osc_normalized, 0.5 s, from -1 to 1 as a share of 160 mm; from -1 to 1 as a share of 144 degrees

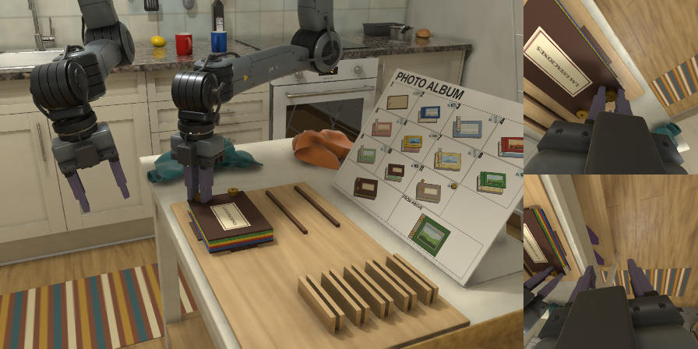R 341 -133 912, -7 20 -98, 33 -92 -21, 60. L 249 26 872, 0 0 -100, -49 -87 0, 21. Base. Camera 1111 113 1283, -92 4 -40, 4 100 1

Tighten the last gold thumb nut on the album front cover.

[0.000, 0.000, 0.000, 0.000, 0.000, 0.000, -0.27, -0.001, -0.001, -0.001, 0.000, 0.000, -0.440, 0.99, 0.000, 0.000, 0.000]
